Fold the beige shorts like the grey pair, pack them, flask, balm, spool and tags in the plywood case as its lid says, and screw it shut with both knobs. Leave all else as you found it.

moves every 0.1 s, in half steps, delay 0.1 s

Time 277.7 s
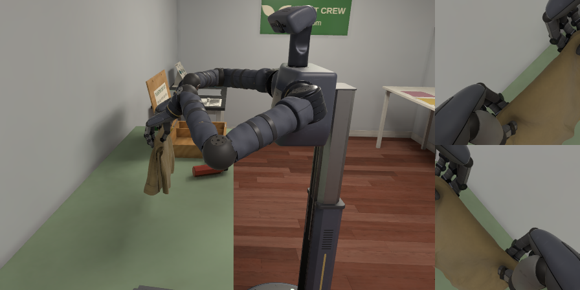C519 R445602593493600498404493472003t518541622i520560626m504558625r487554622l473554609e500561678 L445602548493600502597508476005t518459622i522438626m504440625r487443623l472444609e501581469

R501480466500498500500 L506482459
R499488480 L503488476498498501500
L501494488
hold
hold
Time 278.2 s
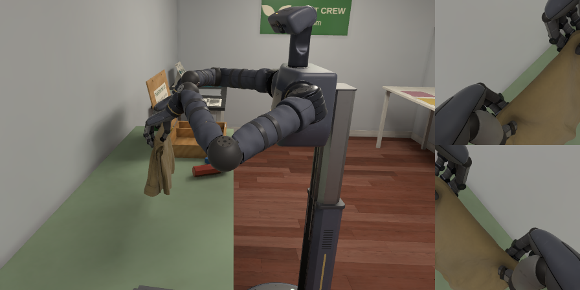C519 R444600588494600498404493471003t518541622i520560626m504558625r487554622l473554609e496560674 L446599543492600502597508477005t518459622i522438626m504440625r487443623l472444609e503580466

L501498497
hold
B500500498
B500500493
B500500486
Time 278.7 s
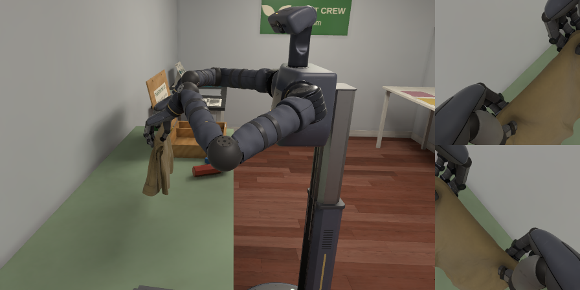C519 R445599589494600498404493472003t518541622i520560626m504558625r487554622l473554609e497560674 L446599544493600502597508476005t518459622i522438626m504440625r487443623l472444609e503580466

B500500479
R501498506 L500498500 B500500473
L500498500 B500500467
B500500462
B500500456
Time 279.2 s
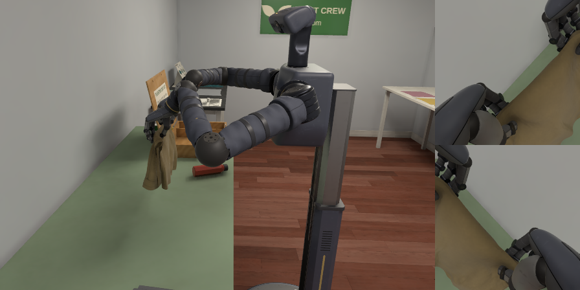C519 R447599604493600499402493482003t518541622i520560626m504558625r487554622l473554609e509560683 L444599559493600503594508466005t518459622i522438626m504440625r487443623l472444609e492580475

R501498506 Lt500478490 B500500450
L500498500 B500500445
B500500440
B500500435
L501498497500500500500 B500500431
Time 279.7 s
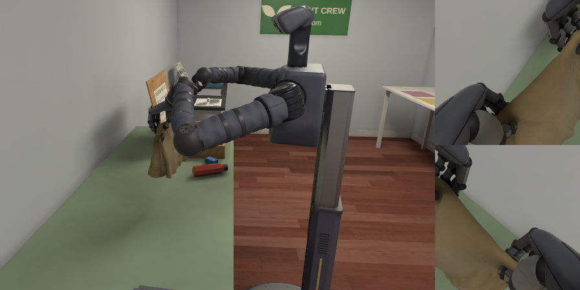C519 R458600632493600500400493503003t518541622i520560626m504558625r487554622l473554609e534560696 L445600589494600504585508447005t519459622i522438626m504440625r487444623l472444609e474580497

B500500428
B500500425
R504496503 B500500421
B500500419
L500496500 B500500417
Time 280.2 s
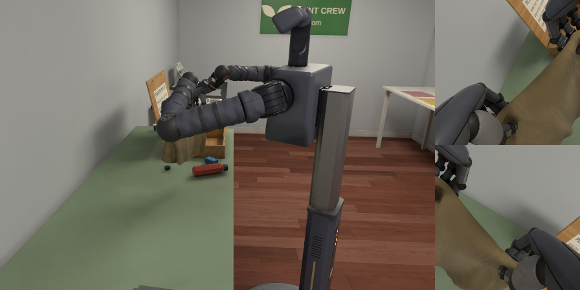C519 R480599665494600502405493531003t518541622i520560626m504558625r487554622l473554609e572560705 L456600627495600506566507425005t519459622i522438626m504440625r487444623l472444609e458580531

Lm501509497 B500500415
R504498503 L501498497 B500500414
Lr500502499 B500500414
Li499517494 B500500414
Lr500502499 B500500414
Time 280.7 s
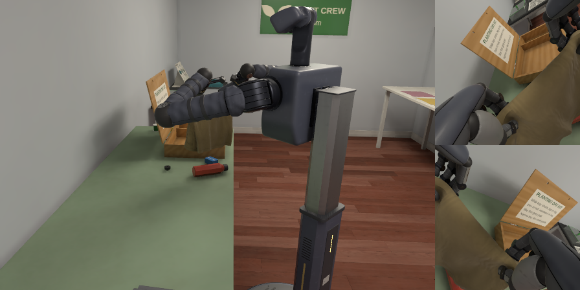C519 R516599692495600504420493560003t518541622i520560626m504558625r487554622l473554609e615560701 L480599664497600507539507408004t520459622i522438626m504441626r487445622l472444609e452580572

R503498501502502499500 Ll500501500 B500500415
B500500416
Lt498478490i498518494 B500500418
B500500421
Lm500509496 B500500424
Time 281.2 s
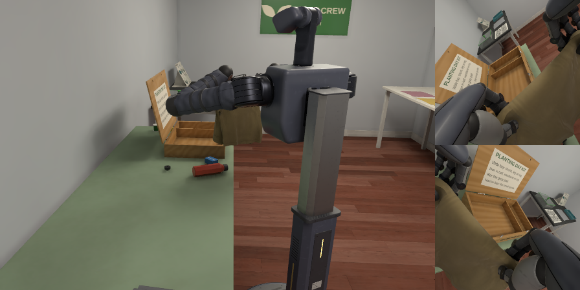C519 R557600707496600506443493582003t518541622i520560626m504558625r487554622l473554609e654560685 L514599691500600507509507401004t521459623i522438626m505441626r487445622l472445609e459580612

R500496500 Lt498477490r500502499 B500500427
Li499518493 B500500431
Lm500509496r501503499l501501500 B500500435
R502498499 Lt498477489i499519493 B500500439
L495498498i498519493 B500500444
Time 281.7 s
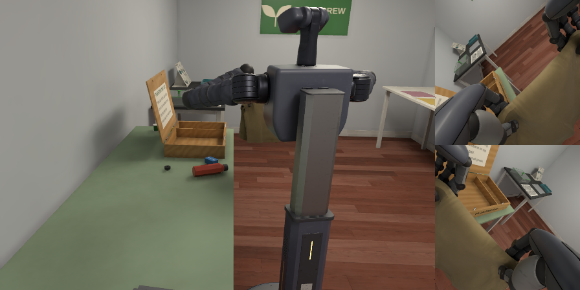C519 R592599709498600506465493593002t518541622i520560626m504558625r487553622l473554609e680560663 L547599705501600507484507402003t521459623i522438626m504442625r487446622l473445609e474580642

Lm501509496 B500500450
B500500456
R500498500 B500500461
Lr500502500 B500500467
B500500473
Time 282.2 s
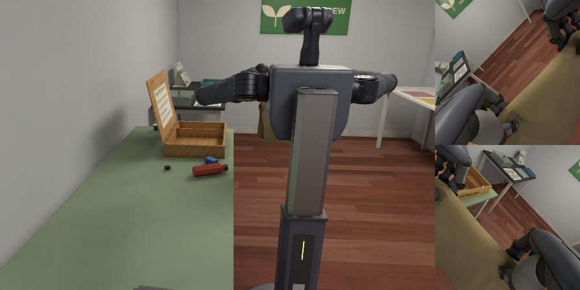C519 R614599706499600507481493598002t518541622i520560626m504558625r487553622l473554609e694560647 L569599709503600507468508405003t521458623i521438626m504442625r488447622l473446609e486580659

B500500479
R500498500 L495498498 B500500485
L493498499 B500500492
B501500498
B504500500
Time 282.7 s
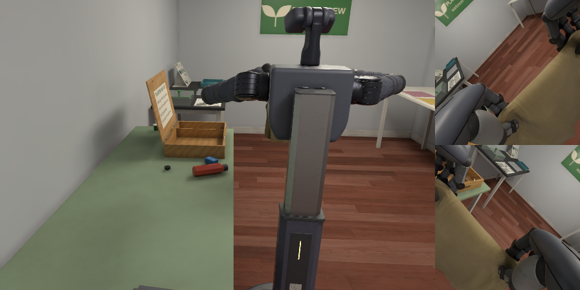C519 R620599704499600507485493599002t518542622i520560626m504558625r487553622l473554609e697560641 L575599709503600507464508407003t521458623i521438626m504442625r488447622l473446609e491580663

B510500501
R504498503500500500500 B516500500
B521500500
R504502507500500500500 B526500500
B532500501
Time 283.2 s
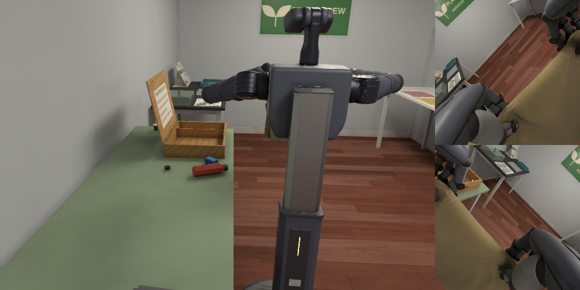C519 R621599713499600507485493599002t518542622i520560626m504558625r487553622l473554609e698560651 L576599718503600507464508407003t521458623i521438626m504442625r488447622l473446609e491580672

B537500500
R503498501 B542500500
B546500500
B550500500
B554500500
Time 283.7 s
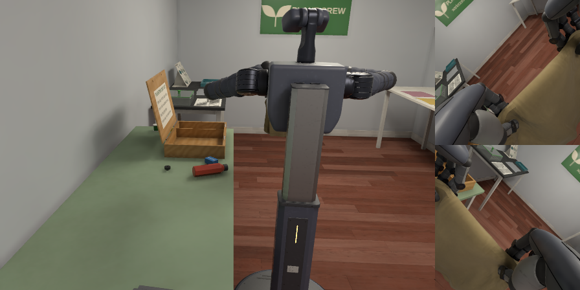C519 R624599736499600507485493599002t518542622i520560626m504558625r487553622l473554609e701560673 L579599741503600507464508407003t521458623i521438626m504442625r488447622l473446609e494580695

B558500500
B561500500
B563500500
B566500501
B568500501
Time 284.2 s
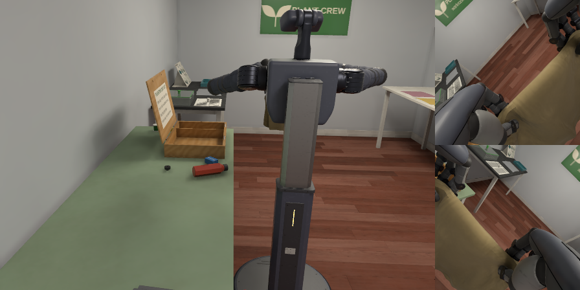C519 R627599769499600507485493599002t518541622i520560626m504558625r487553622l473554609e704560706 L582599774503600507464508407003t521458623i521438626m504442625r488447622l473446609e497580728

B570500500
B571500500
B572500500
B572500500
B572500500
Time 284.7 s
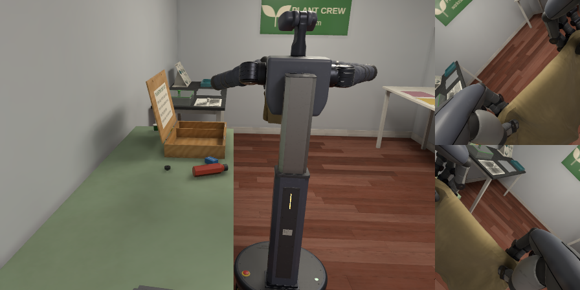C519 R631599808499600507485493599002t518541622i520560626m504558625r487553622l473554609e709560745 L586599812503600507464508407003t521458623i521438626m504442625r488447622l473446609e502580766

B571500500
B570500500
B568500500
B567500500
B564500500
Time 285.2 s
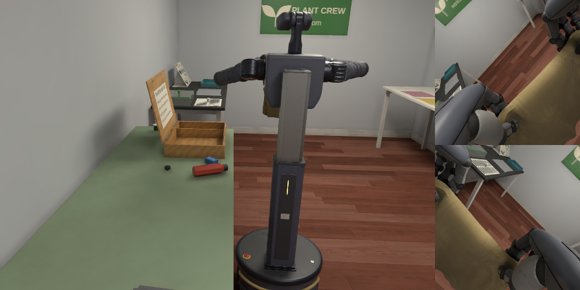C519 R635599845499600507485493599002t518541622i520560626m504558625r487553622l473554609e713560782 L590599850503600507464507407003t521458623i521438626m504442625r488447622l473446609e506580803

B562500500
B559500501
B555500501
B551500500
B547500500
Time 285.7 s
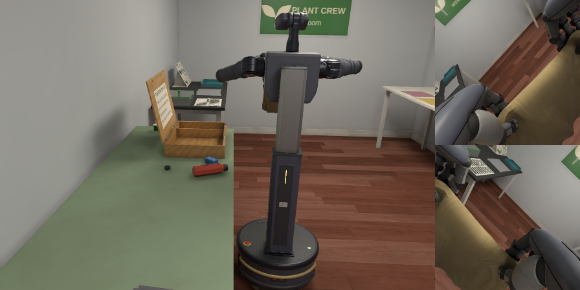C519 R638600876499600507485493599002t518541622i520560626m504558625r487553622l473554609e716560813 L593600881503600507464507407003t521458623i521438626m504442625r488447622l473446609e509580834

B543500500
B538500500
B533500500
B528500500
B523500500
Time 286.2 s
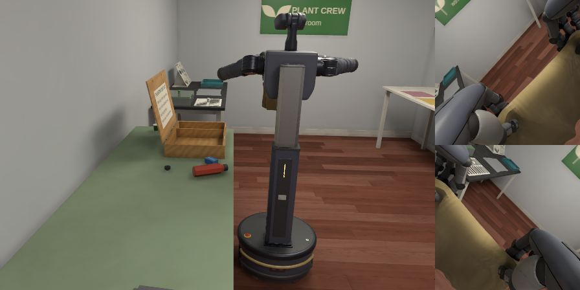C519 R641600896499600506485493599002t518541622i520560626m504558625r487553622l473554609e718560832 L595600900503600507464507407003t521458623i521438626m504442625r488447622l473446609e511580854

B518500500
B512500500
B506500500
hold
hold
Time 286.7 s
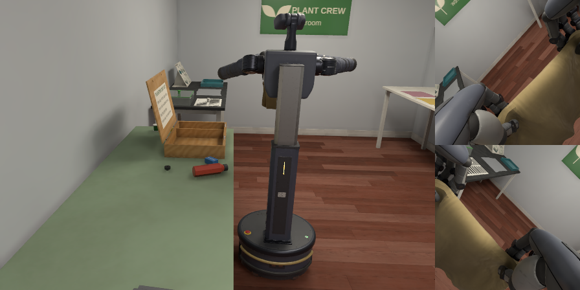C519 R641600901499600507485493599002t518541622i520560626m504558625r487553622l473554609e718560838 L596600906503600507464507407003t521458623i521438626m504442625r488447622l473446609e512580859

hold
hold
hold
R501500502500500500500 L501500502500500500500
hold
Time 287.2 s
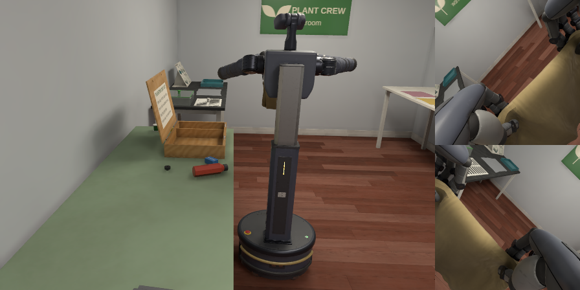C519 R641600901499600507485493599002t518541622i520560626m504558625r487553622l473554609e718560838 L596599906503600507464508407003t521458623i521438626m504442625r488447622l473446609e512580859

hold
hold
hold
hold
hold
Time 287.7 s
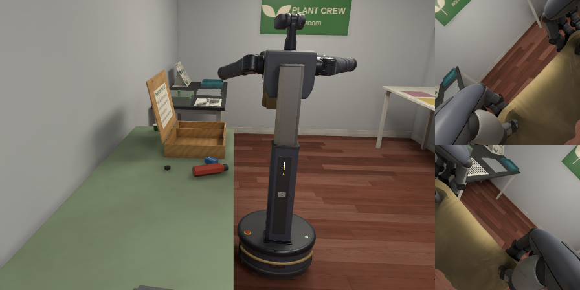C519 R641599901499600507485493599002t518541622i520560626m504558625r487553622l473554609e718560838 L596599905503600507464508407003t521459623i521438626m504442625r488447622l473446609e512580859

hold
hold
hold
hold
hold
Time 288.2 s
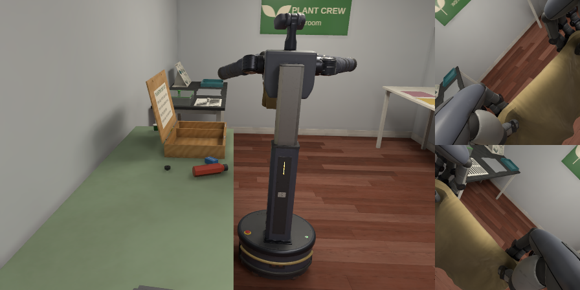C519 R641599901499600507485493599002t518541622i520560626m504558625r487553622l473554609e718560838 L596599905503600507464508407003t521459623i521438626m504442625r488447622l473446609e512580859

hold
hold
hold
hold
hold
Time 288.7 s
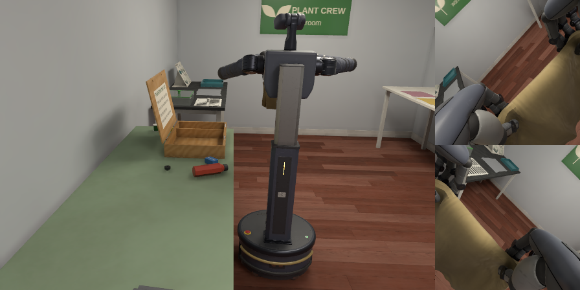C519 R641599901499600507485493599002t518541622i520560626m504558625r487553622l473554609e718560838 L596599905503600507464508407003t521459623i521438626m504442625r488447622l473446609e512580859

hold
hold
hold
hold
hold
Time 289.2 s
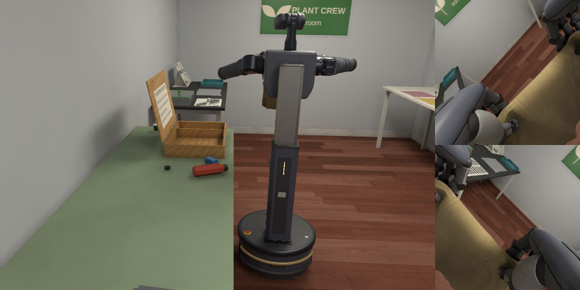C519 R641599901499600507485493599002t518541622i520560626m504558625r487553622l473554609e718560838 L596599905503600507464508407003t521459623i521438626m504442625r488447622l473446609e512580859

hold
hold
hold
hold
hold
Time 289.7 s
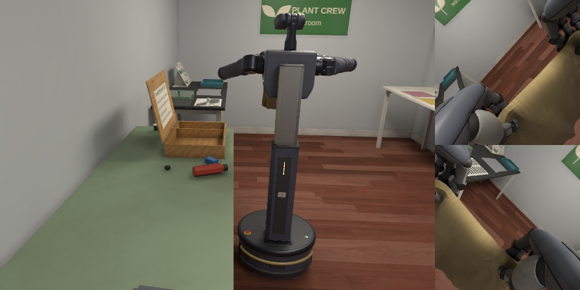C519 R641599901499600507485493599002t518541622i520560626m504558625r487553622l473554609e718560838 L596599905503600507464508407003t521459623i521438626m504442625r488447622l473446609e512580859

hold
hold
hold
hold
hold
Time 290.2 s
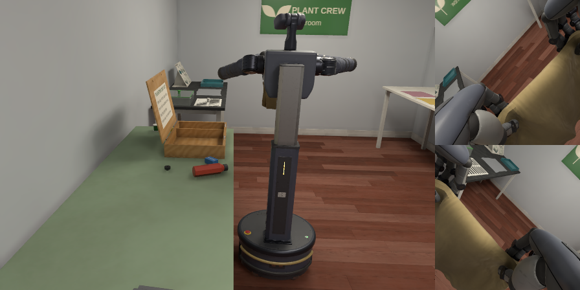C519 R641599901499600507485493599002t518541622i520560626m504558625r487553622l473554609e718560838 L596599905503600507464508407003t521459623i521438626m504442625r488447622l473446609e512580859

hold
hold
B506500500
B517500500
B526500500
B526500500
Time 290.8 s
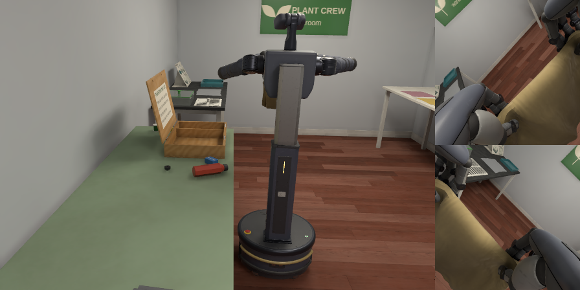C519 R641599904499600507484493599002t518541622i520560626m504558625r487553622l473554609e719560844 L597599908503600508464508407003t521459623i521438626m504442625r488447622l473446609e512580865

B515500500
B505500502
L496490479 B500500508
B500500515
R497492481 B500500522
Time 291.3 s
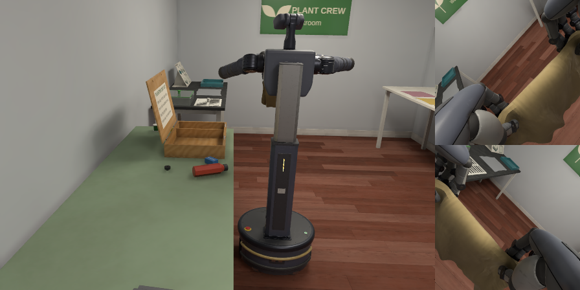C519 R641600913499600506483494598002t518541622i520560626m504558625r487553622l473554609e718560850 L596600917503600506465507406003t521459623i521438626m504442625r488447622l473446609e511580867

L494498501 B501500529
R497508517 B503500535
B504500541
B504500547
B504500553
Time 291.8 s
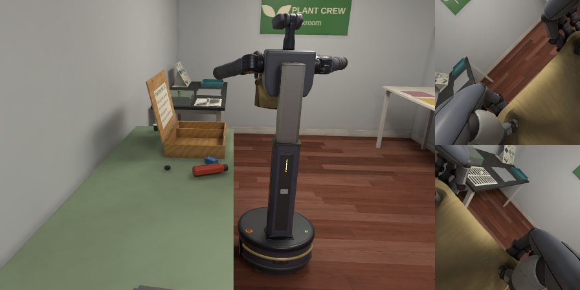C519 R623600917498600506471494596002t518541622i520560626m504558625r487553622l473554609e707560867 L578600915502600507477507403003t521459623i521438626m504442625r488447622l473446609e499580855

B504500557
B505500562
L496500502 B505500567
B505500571
R498500501 B506500574
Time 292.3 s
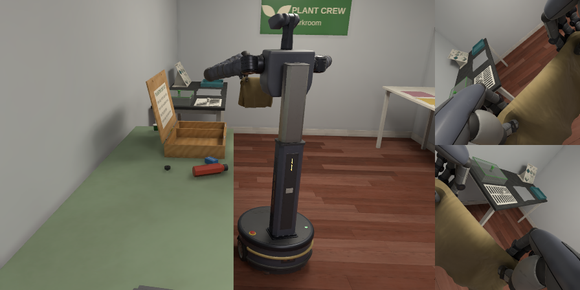C519 R590600919496600506450493586002t518542622i520560626m504558625r487553622l473554609e682560891 L547600907500600507500507400003t521459623i521438626m504442625r487447622l473446609e483580830

B506500578
B506500581
B506501583
Lm500509496 B507501585
B507501586
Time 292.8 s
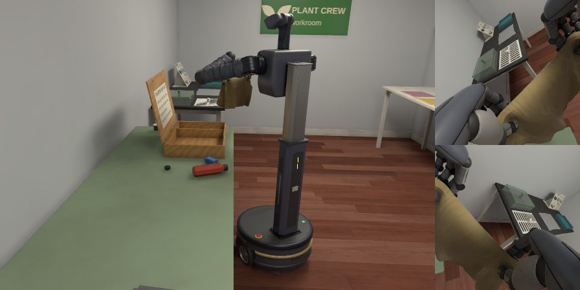C519 R549599911495600505427493568002t518541622i520560626m504557625r487553622l473554609e644560912 L511599887498600507529508405003t520459623i521438626m504442625r487447622l473446609e473580794

B506501586
Lt499476489l500501500 B506501586
B506501585
B507501584
Li499519493 B506501583
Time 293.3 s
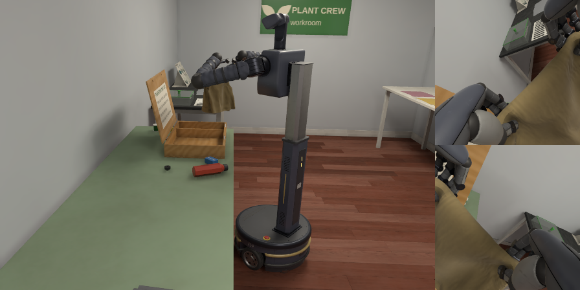C519 R509599890494600503409493541002t519542622i520560626m504557625r487553622l473554609e599560921 L481599855496600506558508419003t520459623i521439626m503442626r487447623l473447609e474580755

B506501581
B506501577
B506501574
B505501571
B505501567
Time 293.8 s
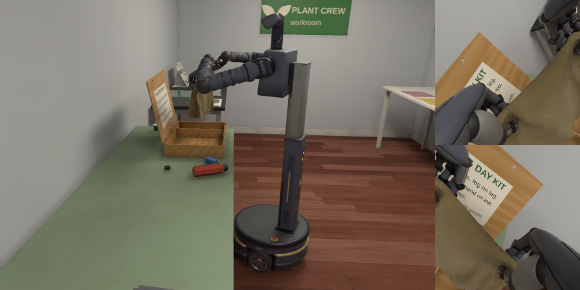C519 R479599860493600501401493513002t519542622i520560626m504557625r487553622l473554609e558560916 L463599818494600505579508439003t520459623i521439626m503442626r487447623l473447609e485580721

B504501562
B504500557
B504500552
R504498503 B504500547
L501498502 B503500541
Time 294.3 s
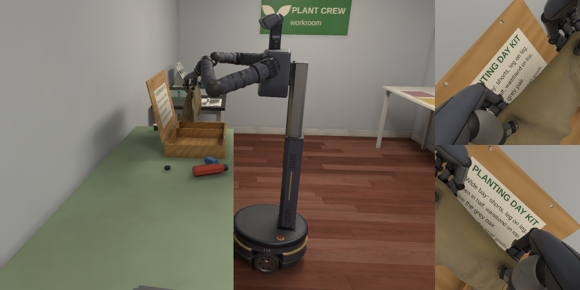C519 R464599833493600499401493491002t519542622i520560626m504557625r487553622l473554609e530560905 L457599789493600504590508458003t520459623i520439626m503442626r487447623l473447609e499580700

B502500534
B502500528
B501500522
R502498504 B501500515
L501500502m501509496 B501500508
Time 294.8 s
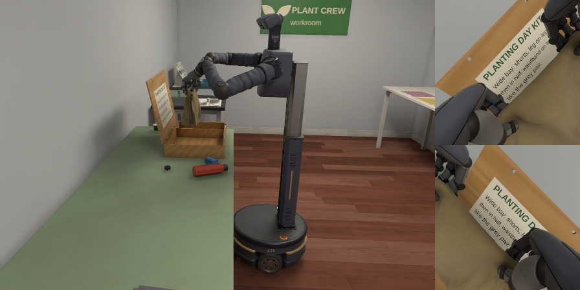C519 R459599819493600499402493480002t519542622i520560626m504557625r487553622l473554609e518560899 L457599774493600503594508468003t520459623i520439626m503442626r487447623l473447609e507580691

hold
R500500504
Lr500502499
hold
hold
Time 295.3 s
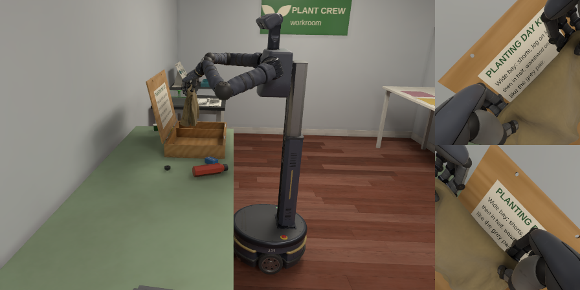C519 R459599818493600499402493479002t519542622i520560626m504557625r487553622l473554609e517560899 L457600773493600503595508469003t520459623i520439626m503442626r487447622l473447609e507580691

hold
hold
L500498500
hold
hold
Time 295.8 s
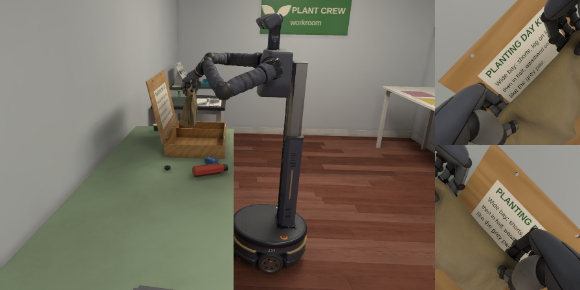C519 R459599818493600499402493480002t519542622i520560626m504557625r487553622l473554609e518560899 L457600773493600503595508469003t520459623i520439626m503442626r487447622l473447609e507580691

L502500499
hold
hold
hold
hold
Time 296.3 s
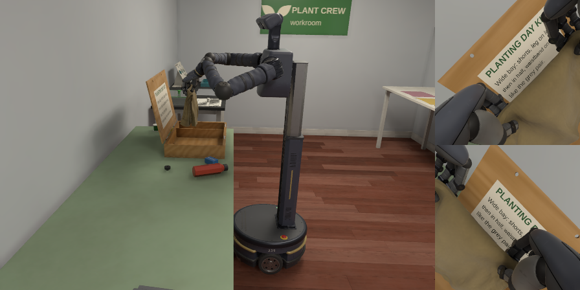C519 R459599818493600499402493480002t519542622i520560626m504557625r487553622l473554609e518560899 L457600773493600503595508469003t520459623i520439626m503442626r487447622l473447609e507580691

hold
hold
hold
hold
hold
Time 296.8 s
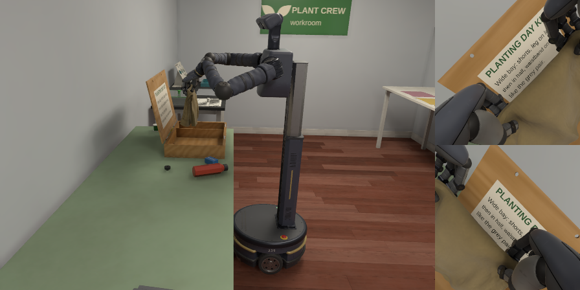C519 R459599818493600499402493480002t519542622i520560626m504557625r487553622l473554609e518560899 L457600773493600503595508469003t520459623i520439626m503442626r487447622l473447609e507580691

hold
hold
hold
hold
hold
